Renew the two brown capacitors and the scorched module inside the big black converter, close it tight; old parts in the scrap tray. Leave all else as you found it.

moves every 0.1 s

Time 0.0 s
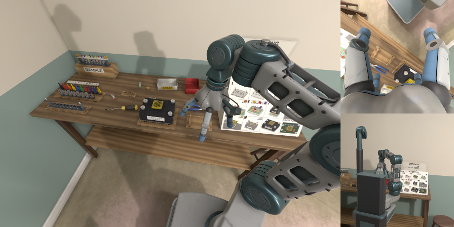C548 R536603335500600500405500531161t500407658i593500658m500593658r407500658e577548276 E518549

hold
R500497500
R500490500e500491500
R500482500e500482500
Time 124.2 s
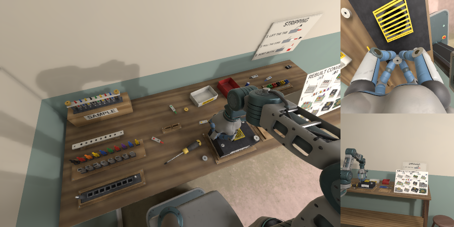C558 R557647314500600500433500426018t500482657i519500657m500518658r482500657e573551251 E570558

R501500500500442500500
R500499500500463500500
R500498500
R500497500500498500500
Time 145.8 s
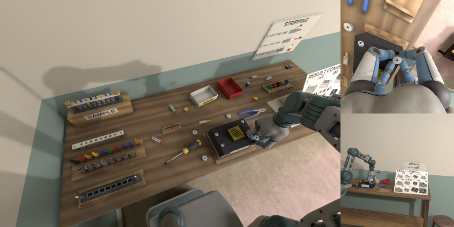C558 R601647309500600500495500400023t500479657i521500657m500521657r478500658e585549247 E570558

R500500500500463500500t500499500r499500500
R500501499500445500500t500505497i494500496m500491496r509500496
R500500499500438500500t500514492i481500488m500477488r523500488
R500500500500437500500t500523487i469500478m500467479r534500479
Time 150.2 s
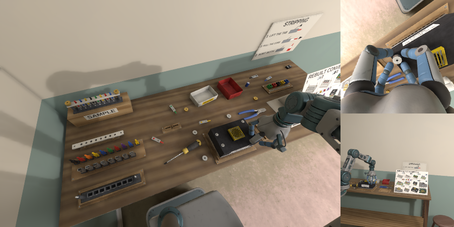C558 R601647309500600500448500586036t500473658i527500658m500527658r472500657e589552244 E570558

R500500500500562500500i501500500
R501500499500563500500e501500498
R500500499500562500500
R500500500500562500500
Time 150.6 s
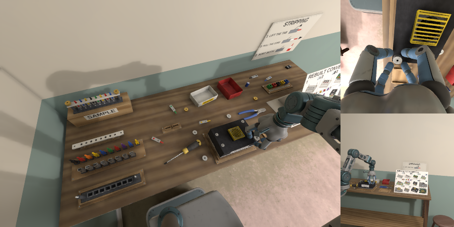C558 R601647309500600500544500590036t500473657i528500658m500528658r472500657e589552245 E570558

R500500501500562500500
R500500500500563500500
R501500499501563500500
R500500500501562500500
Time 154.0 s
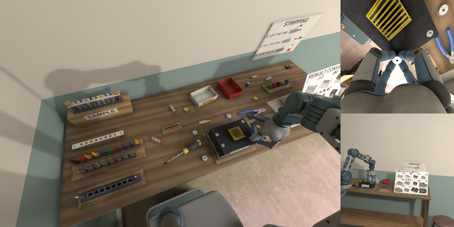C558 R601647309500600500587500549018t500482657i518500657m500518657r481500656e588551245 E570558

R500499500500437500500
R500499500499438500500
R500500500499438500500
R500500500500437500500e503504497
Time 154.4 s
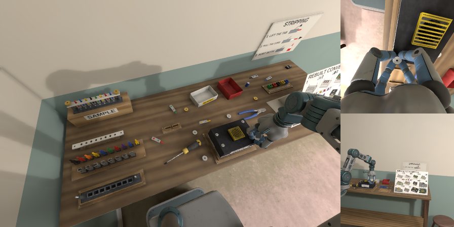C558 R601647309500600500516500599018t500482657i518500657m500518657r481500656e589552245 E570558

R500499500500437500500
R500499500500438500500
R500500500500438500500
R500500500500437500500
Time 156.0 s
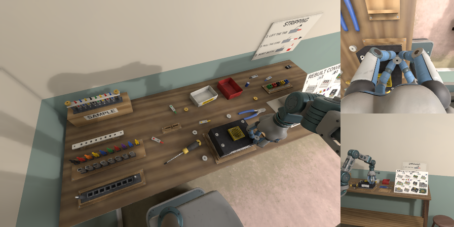C558 R601647309500600500453500412018t500482657i518500657m500518657r481500656e590554243 E570558

R499500500500499500500t500512494i481500490m500481490r517500491
R499499500500501500500t500499500i499500500m500499500r499500500
R499499500500522500500t500498500i502500500m500502500r498500500
R499500500500546500500t500496500i504500500m500504500r496500500
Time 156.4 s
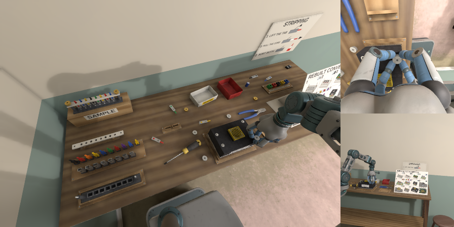C558 R601647309500600500444500417022t500480657i520500658m500520658r479500657e590554244 E570558

R500500500500559500500t500493500i508500499m500508499r493500500e501501499
R501500500500562500500t500493500i508500499
R501500499500562500500m500505500r496500501
R500500500500561500500t500499500i502500500
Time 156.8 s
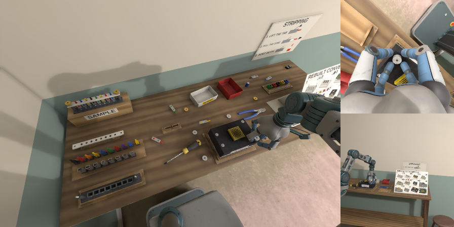C558 R601647309500600500403500477035t500473657i527500657m500526657r474500657e590554244 E570558

R500500500500561500500
R500500500500562500500i499500500
R500500500500562500500
R500500500500561500500
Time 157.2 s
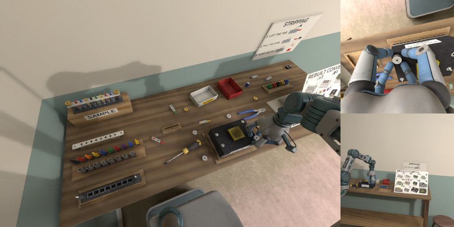C558 R601647309500600500428500569036t500473657i528500657m500527657r473500658e589553244 E570558

R500500500500561500500
R500500499500561501500
R500500500500561500500
R500499500500561500500
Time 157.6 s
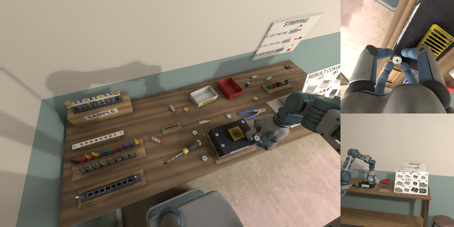C558 R601647309500600500507500600036t500473657i528500657m500527657r473500658e589552244 E570558

R500500500500562500500
R500500500500561500500e501501499
R501500500500561500500
R501500499500557500500
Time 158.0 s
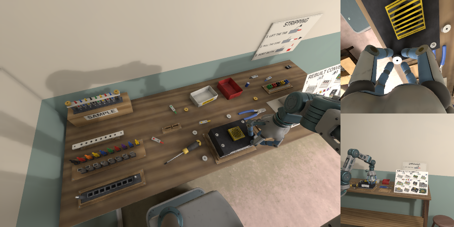C558 R601647309500600500582500558036t500473657i528500657m500527657r473500658e589552245 E570558

R499500500500537500500
R499500500501515500500
hold
hold
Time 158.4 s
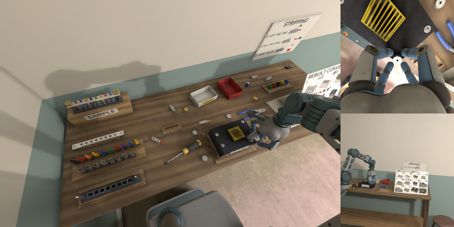C558 R601647309500600501596500527036t500473657i528500657m500527657r473500658e588551245 E570558

hold
hold
R501499500500502500500t500505500i496500500m500495500r505500500
R501499500500503500500
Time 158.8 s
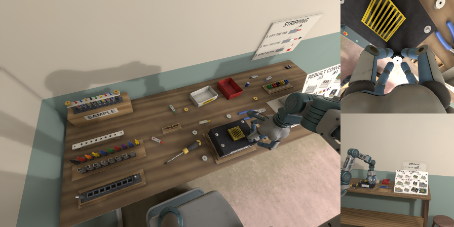C558 R601647309500600501596500527035t500474657i527500657m500527657r474500658e588551244 E570558

R500500500t500505500i496500500m500495500r505500500
R500500500500501500500t500505500i496500500m500495500r505500500
Rt500505500i496500500m500495500r505500500
R500500500500496500500t500505500i496500500m500495500r505500500
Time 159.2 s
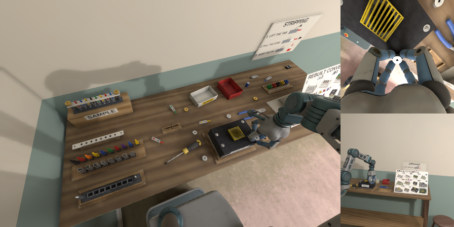C558 R601647309500600500597500525023t500480658i522500657m500521658r479500658e588551244 E570558

R500500500500476500500t500500499i496500501m500499500r501500500
R500500500500454500500t500502499i499500500m500498499r502500499
R500501500500443500500t500511495i487500493m500484492r516500492
R500500500500440500500t500520490i474500484m500471483r529500483
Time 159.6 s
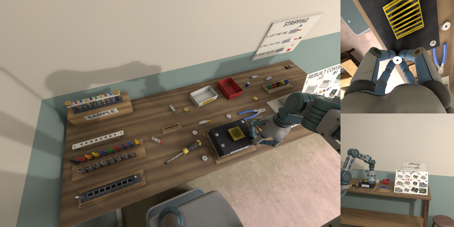C558 R601647309500600501571500571020t500481657i520500658m500520658r481500658e589552244 E570558

R500500500500440500500t500525485i466500476m500463475r537500475
R500500500500440500500i467500477
R500499500500440500500
R500499500500440500500
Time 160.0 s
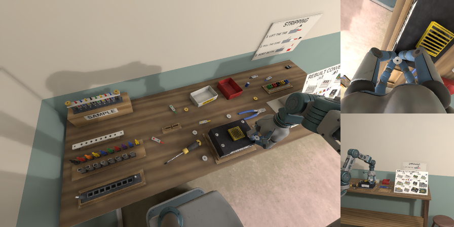C558 R601647309500600500492500600018t500482657i519500656m500519657r482500657e589552244 E570558

R499499500500440500500t500523486
R499499500500440500500
R499499500500440499500
R499499500500440499500
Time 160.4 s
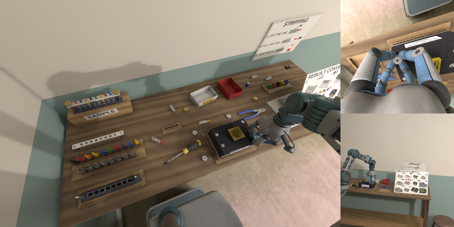C558 R601647309499600500426499567018t500482657i519500656m500519657r482500657e589553244 E570558

R499499500500439500500
R499499500499439500500
R499499500500440500500
R499500500500440500500
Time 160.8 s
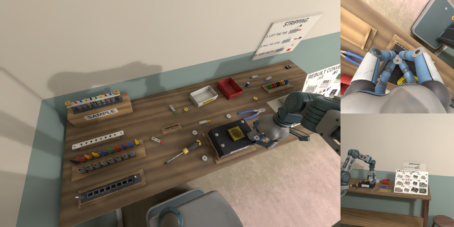C558 R601647309500600500403500477018t500482657i519500656m500519657r482500657e590553244 E570558

R499500499500440500500e501504497
R499499499500444500500
R499499499500464500500
R500498499500486500500
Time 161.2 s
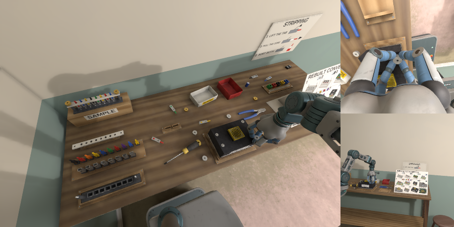C558 R601647309500600500444500417018t500482657i519500656m500519657r482500657e590554243 E570558

R500497499
R500496499
R500496500t500518491i474500484m500471481r529500482
R500497500t500516492i477501486m500473484r526501484
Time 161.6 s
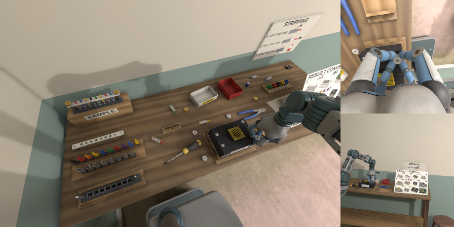C558 R601646309500600500445500416018t500482657i519500656m500519657r482500657e590554243 E570558

hold
Ri477501486r526501484
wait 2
R500497500
R500493501500502500500
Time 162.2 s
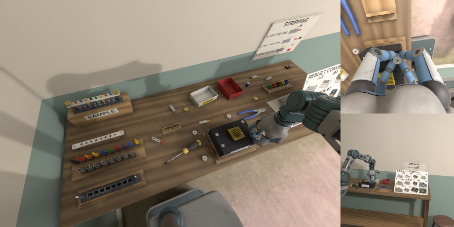C558 R601645309500600500445500416018t500482657i519500656m500519657r482500657e590554243 E570558

R498488504500508500500
R495485507500517500500
R490483514500529500500t500517491i475501485m499471482r528501483
R487482518500539500500t500520489i472501482m499468479r531501480
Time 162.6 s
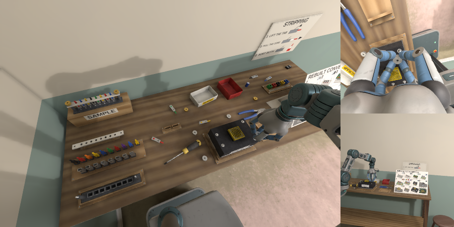C558 R599639312500600500427500432018t500482657i519500656m500519657r482500657e589553244 E570558

R485485522500547500500t500522488i469501479m499465476r534501477
R484489524500551500500t500523487i467501478m499464475r535501475
R483494525499552500500i467501478r535501475
R483497525499552500500i467501478r535501475
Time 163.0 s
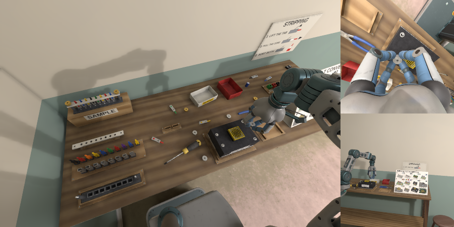C558 R592634322500600500400500496018t500482657i519500656m500519657r482500657e586554252 E570558

R483499524500553500500
R483499524500553500500
R483502524500552500500
R484506524500552500500e492509522
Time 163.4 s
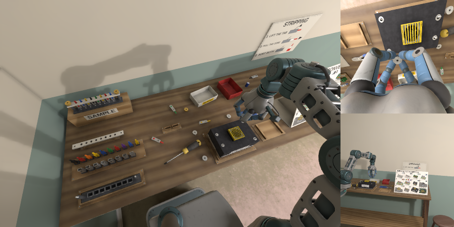C558 R585634332500600499424500565018t500482657i519500656m500519657r482500657e582556261 E570558

R484515523500552499500e491512522
R485524522501552500500
R486535521501552500500
R487542519500551500500
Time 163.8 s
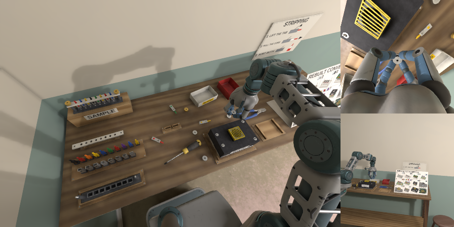C558 R579643341500600500489500599018t500482657i519500656m500519657r482500657e578561271 E570558

R489545516500544500500
R491544513501536500500
R494539508501523500500
R498533504501513500500
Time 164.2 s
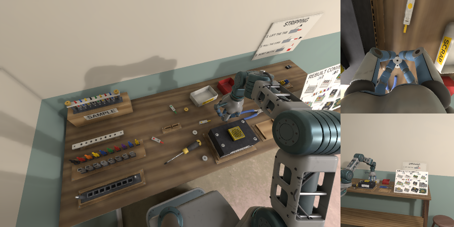C558 R575660346500600499538501593018t500482657i519500656m500519657r482500657e575568281 E570558

R499524501
R500515500
R500508499
R500505500t500517491i474501484m499470481r529501482
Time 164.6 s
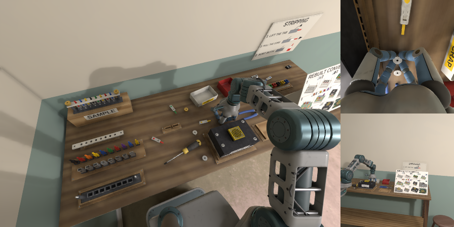C558 R575669347500600500544500590018t500482657i519500656m500519657r482500657e575571283 E570558

Rt500515492i477501486m499473483r526501484
Rt500518491i473501484m499470481r529501482
Rt500520489i470501481m499467478r532501479
Rt500523487i467501477m499464474r535501475
Ri467501477m499464474r535501475
Rt500512494i482501490m499480489r519501489
R500501500t500499500i501500500m500501500r500500501
